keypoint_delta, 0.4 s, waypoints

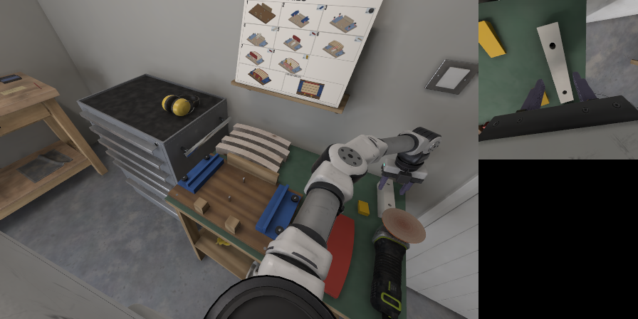R 576 578 424, 12 99 -7, 88 -14 -46, 56. Base. Head 22 45. Camera 662, 0 71 71, 100 0 0

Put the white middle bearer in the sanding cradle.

R510549498500499500501499502 B500500500 E500500
